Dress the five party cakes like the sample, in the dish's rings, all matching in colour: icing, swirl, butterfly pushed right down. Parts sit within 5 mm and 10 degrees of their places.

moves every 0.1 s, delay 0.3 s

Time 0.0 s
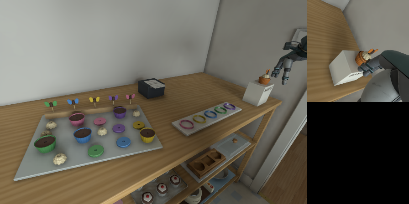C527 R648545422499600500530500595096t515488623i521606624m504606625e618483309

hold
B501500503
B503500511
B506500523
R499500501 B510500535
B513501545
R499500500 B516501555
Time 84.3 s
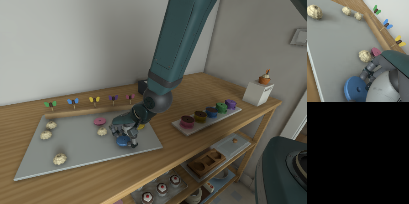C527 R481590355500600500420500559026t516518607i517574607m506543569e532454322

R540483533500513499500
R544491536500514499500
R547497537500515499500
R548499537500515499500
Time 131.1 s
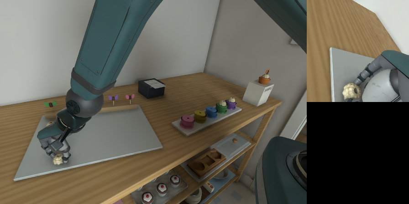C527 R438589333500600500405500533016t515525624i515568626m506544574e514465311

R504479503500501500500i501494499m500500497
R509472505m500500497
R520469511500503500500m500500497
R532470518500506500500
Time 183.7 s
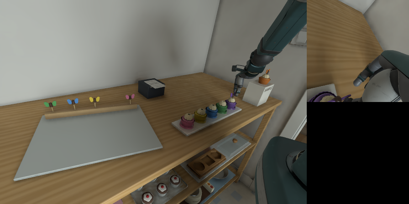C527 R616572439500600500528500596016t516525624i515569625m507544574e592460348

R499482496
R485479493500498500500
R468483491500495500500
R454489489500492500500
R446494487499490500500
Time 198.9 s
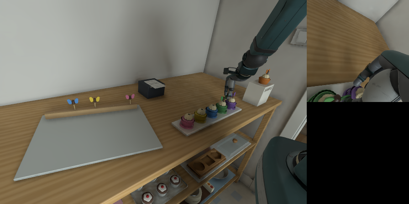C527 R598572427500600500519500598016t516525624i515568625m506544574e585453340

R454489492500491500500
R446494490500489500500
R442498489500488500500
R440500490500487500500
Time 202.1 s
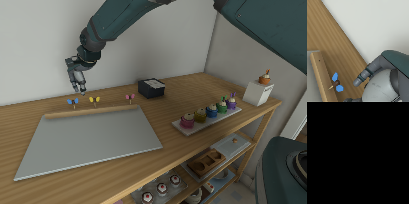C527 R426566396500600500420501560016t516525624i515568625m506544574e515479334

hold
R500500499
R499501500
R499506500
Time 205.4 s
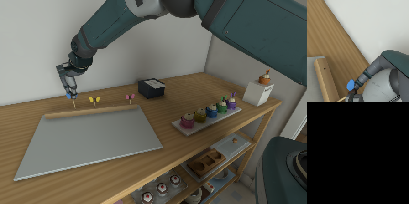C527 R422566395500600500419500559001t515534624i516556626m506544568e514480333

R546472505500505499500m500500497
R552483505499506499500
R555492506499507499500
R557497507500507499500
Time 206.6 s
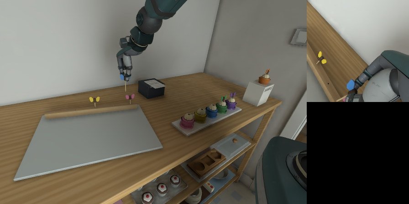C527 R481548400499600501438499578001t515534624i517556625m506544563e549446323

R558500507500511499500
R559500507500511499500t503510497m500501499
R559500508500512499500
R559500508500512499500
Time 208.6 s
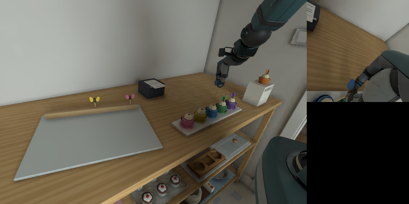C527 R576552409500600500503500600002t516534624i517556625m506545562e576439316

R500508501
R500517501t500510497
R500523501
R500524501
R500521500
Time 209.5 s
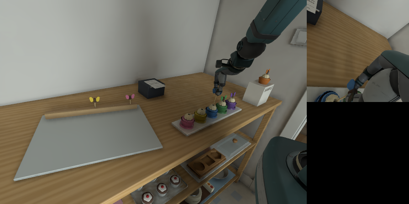C527 R576563410500600500503500600002t515534624i517556625m506545562e577443325

R500516500
R500513500
R500510500
hold
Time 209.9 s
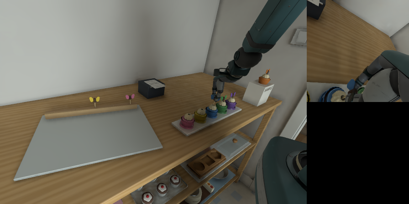C527 R576571410500600500503500600002t515534624i517556625m506545562e577446331

R500502499
hold
hold
Rt501508498i500494498
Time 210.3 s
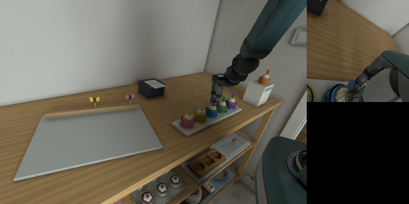C527 R576574410500600500503500600002t515534624i517556625m506545562e577447333

Rt500503499i500498499
Rt500499500i500501500
Rt500497500i500503500
Rt500495500i500505500
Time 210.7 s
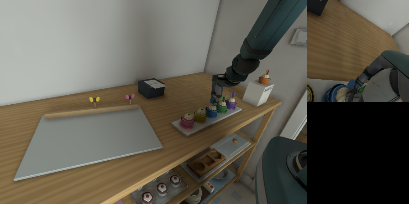C527 R576574410500600500503500600002t515534624i516556625m506545562e577447333

Rt500490500i499511500m500499505
Rt500494500i499509500m500499504
Rm500499508
Rm500500505
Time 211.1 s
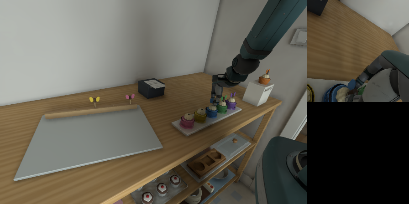C527 R576574410500600500503500600008t515530624i516560625m507545563e577447333

hold
R501499501m500500502
R504497504500501500500m500500502
R508495506500502500500m500500502
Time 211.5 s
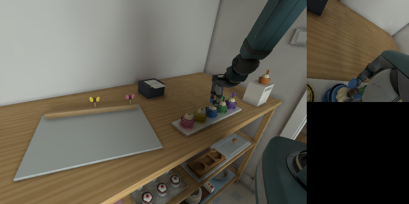C527 R576574410500600500503500600016t515525624i515568625m507544570e577447333

R511495509500503500500m500500502
R511498511500503500500m500500502
R508500512
R504500510
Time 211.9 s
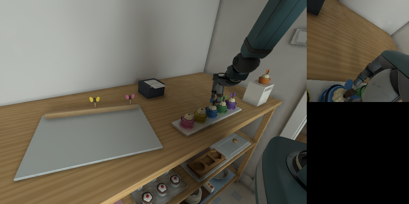C527 R578573411500600500505500600016t515525624i515568625m507544572e578447333

R502499505
hold
R500500500
hold
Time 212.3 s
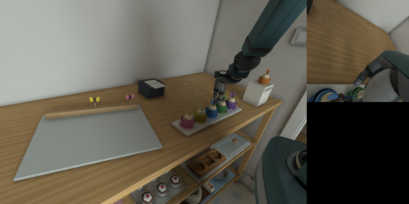C527 R581572416500600500507500600016t515525624i515568625m507544574e579448335

R500499500
R501491498
R499483496
R486480495500497500500
R470483495500493500500
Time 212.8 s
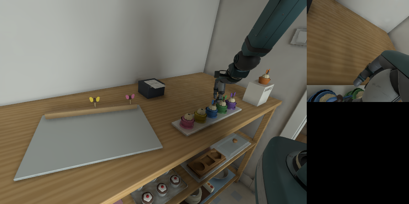C527 R581572416500600500507500600016t515525624i515568625m507544574e579448334

R456489496500490500500
R446494496500488500500
R441498495500487500500
R440499495500487500500
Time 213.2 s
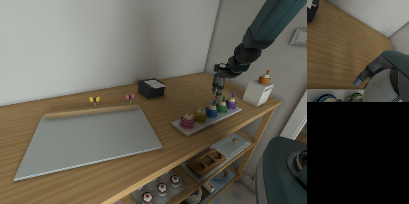C527 R573565414500600500501500600016t515525624i515568625m507544574e575444328

R440500494500487501500
R439500494500487501500
R438500494500487501500
R438500494500487500500
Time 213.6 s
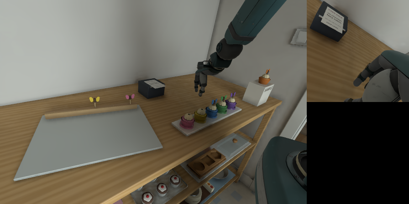C527 R550564412501600500482500598016t515525624i515568625m507544574e568444328

R438500494500488500500
R439500494500488501500
R439500493500489501500
R439501493500489501500
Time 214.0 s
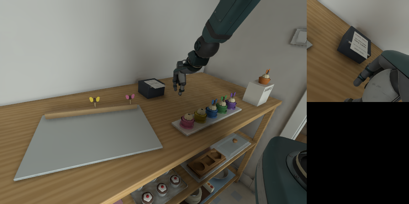C527 R526563410501600500464500593016t515525624i515568625m507544574e560446329

R439500493500489500500
R439500493500489500500
R439500493500490501500
R439500493500491501500
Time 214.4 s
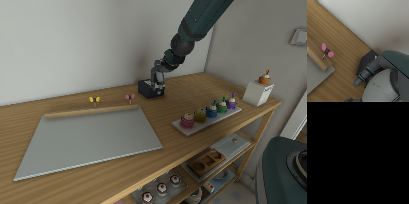C527 R502564408500600500449500586016t515525624i515568625m507544574e550450331

R440500493500491501500
R440500493500491501500
R440501494500491501500
R442503494500492501500
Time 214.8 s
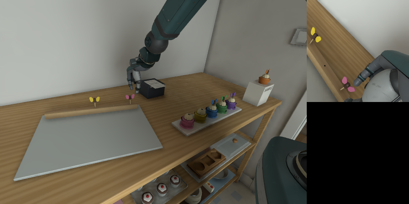C527 R478563406500600500438500578016t515525624i515568625m507544574e540456333

R447505494500493501500
R454506494500494501500
R467509496501496501500
R479510497500497501500
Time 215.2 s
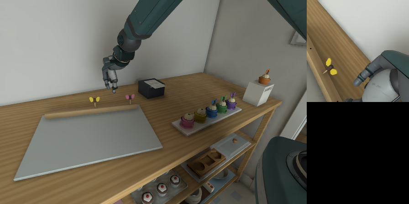C527 R454564404500600500429501570016t515525624i515568625m507544574e528465335

R489507498
hold
hold
hold
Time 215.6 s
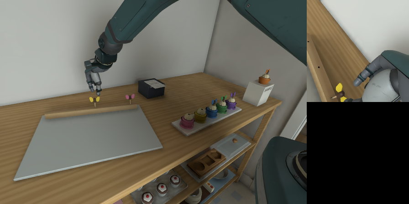C527 R441568403500600500425500566016t515525624i515568625m507544574e523472336

R500506500500500500500
R500512501
R501516501
R501517500
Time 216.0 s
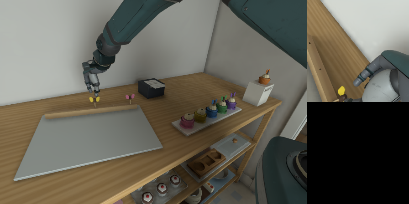C527 R441568402500600500425500566016t515525624i515568625m507544574e522472336

R500514500
R500510500
R500505500
hold
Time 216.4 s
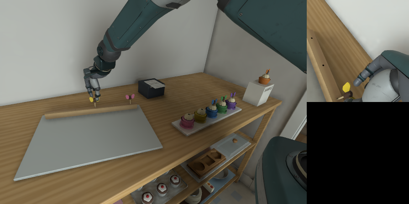C527 R441575403500600500425500566016t515525624i515568625m507544574e521475337

hold
Rt500504500i500496500
hold
Rt500504500i500496500
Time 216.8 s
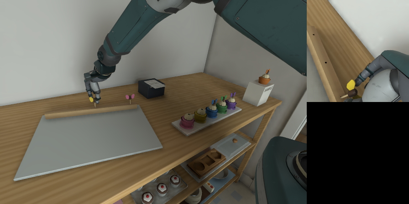C527 R441577403500600500425500566016t515525624i515568625m507544574e521476338

Rt500503500i500496500
Rt500503500i500496500
Rt500503500i500496500
Rt500503500i500496500
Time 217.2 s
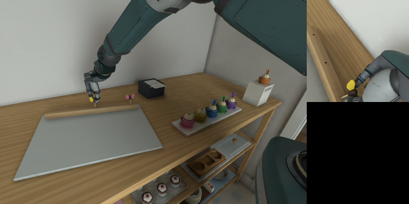C527 R441577403500600500425500566009t515529624i515564625m507544574e521476338

Rt500503500i501496500
Rt500503500i501495500
Rt500499500i501495500
Rt500501500i500499500
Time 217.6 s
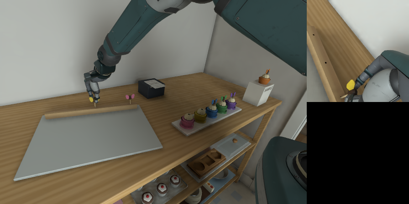C527 R441577403500600500425500566004t515533624i516559625m507544574e521476338

Rt500505498i500496498m500500499
Rt501510497i501493497m500500497
Rt501511497i501491497
R500499500m500500497
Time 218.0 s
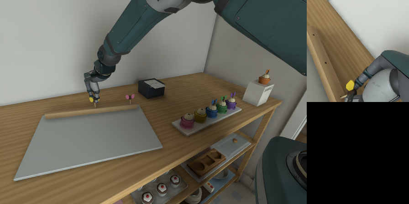C527 R441577403500600500425500566003t515533624i516557626m507544574e521476338

R500494500m500500497
R500487500m500500497
R501478500i502491496m500500497
R502470500
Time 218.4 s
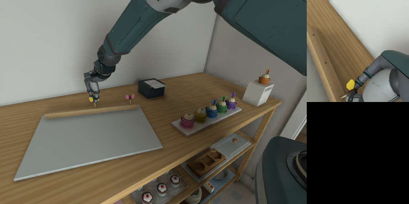C527 R441576403500600500425500566001t516535624i516557625m507544570e521475337

R507461500500501500500m500500497
R515456499500502500500
R528459499500503500500i501491497m500500497
R539467499500504500500
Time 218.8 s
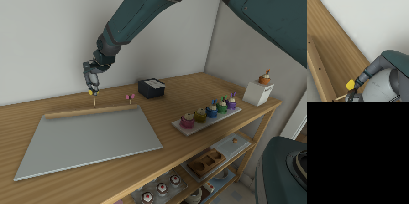C527 R442564403500600500425500566001t515534624i517556625m507544567e524469335

R548478498500505500500
R554487498500506499500m500501498
R556494499499507499500
R557498500499508499500
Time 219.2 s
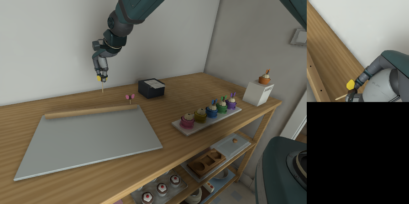C527 R457550402499600501429499571001t515535624i516557625m507544564e536456329

R557500499499508499500
R558501499500508499500
R558501499500509500500
R558501500500510500500
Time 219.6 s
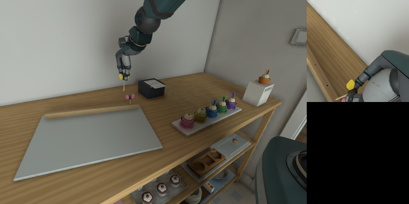C527 R480548401500600500437500578001t515535624i516557625m507545563e548447323

R558500500499510499500
R558500500499510499500
R559501500500511499500
R559501500500511499500
